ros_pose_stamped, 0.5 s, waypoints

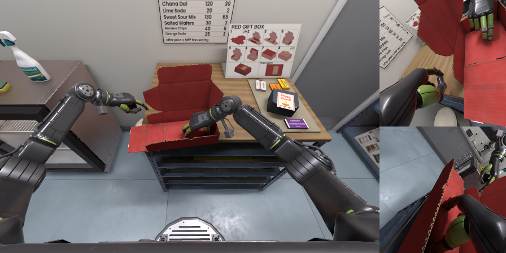R 508 -37 866, 20 4 -98, -9 100 2, 91, tips 15 -7 125, 24 99 126, 7 99 126, -10 40 66, -21 40 59. L 583 257 916, 7 -11 -99, -62 77 -13, 0, tips 32 -78 95, 29 -110 121, 5 -40 64, -10 -37 59, -22 -37 55. Base. Head 0 52. Camera 95 0 1437, 62 0 -78, -1 -100 0
right_pose: {position: {x: 0.5076, y: -0.0371, z: 0.8663}, orientation: {x: -0.043, y: 0.994, z: 0.016, w: 0.099}}
right_gripper: {position: 0.0909}
right_thumb: {thumb_x: 0.0149, thumb_y: -0.0066, thumb_z: 0.1246}
right_index: {index_x: 0.0235, index_y: 0.0993, index_z: 0.1258}
right_middle: {middle_x: 0.0065, middle_y: 0.0993, middle_z: 0.1255}
right_ring: {ring_x: -0.0100, ring_y: 0.0399, ring_z: 0.0663}
right_little: {little_x: -0.0215, little_y: 0.0395, little_z: 0.0595}
left_pose: {position: {x: 0.5832, y: 0.2574, z: 0.9159}, orientation: {x: -0.330, y: 0.942, z: -0.062, w: 0.016}}
left_gripper: {position: 0.0000}
left_thumb: {thumb_x: 0.0325, thumb_y: -0.0783, thumb_z: 0.0946}
left_index: {index_x: 0.0289, index_y: -0.1098, index_z: 0.1211}
left_middle: {middle_x: 0.0050, middle_y: -0.0399, middle_z: 0.0643}
left_ring: {ring_x: -0.0101, ring_y: -0.0374, ring_z: 0.0590}
left_little: {little_x: -0.0221, little_y: -0.0374, little_z: 0.0547}
base: {forward: 0.0000, left: 0.0000, turn_left: 0.000}
head: {pan: -0.006, tilt: 0.901}

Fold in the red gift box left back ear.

right_pose: {position: {x: 0.5067, y: -0.0390, z: 0.8514}, orientation: {x: -0.044, y: 0.994, z: 0.010, w: 0.096}}
right_gripper: {position: 0.0735}
right_thumb: {thumb_x: 0.0149, thumb_y: 0.0067, thumb_z: 0.1267}
right_index: {index_x: 0.0235, index_y: 0.0936, index_z: 0.1266}
right_middle: {middle_x: 0.0065, middle_y: 0.0930, middle_z: 0.1255}
right_ring: {ring_x: -0.0100, ring_y: 0.0399, ring_z: 0.0633}
right_little: {little_x: -0.0205, little_y: 0.0395, little_z: 0.0563}
left_pose: {position: {x: 0.5206, y: 0.2234, z: 0.8958}, orientation: {x: -0.362, y: 0.930, z: -0.062, w: 0.021}}
left_index: {index_x: 0.0290, index_y: -0.1094, index_z: 0.1218}
left_middle: {middle_x: 0.0050, middle_y: -0.0399, middle_z: 0.0642}
left_ring: {ring_x: -0.0102, ring_y: -0.0375, ring_z: 0.0589}
left_little: {little_x: -0.0219, little_y: -0.0378, little_z: 0.0543}
base: {forward: 0.0001, left: 0.0001, turn_left: 0.000}
